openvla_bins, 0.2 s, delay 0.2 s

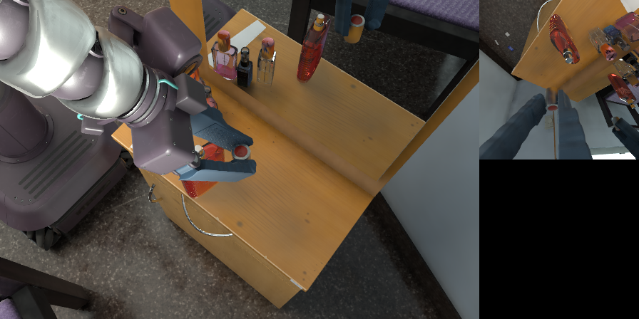R -1 -17 592, 55 26 80, -18 -90 41, 25. Camera 729, 0 -40 -92

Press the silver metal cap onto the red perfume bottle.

113 121 131 128 128 128 0
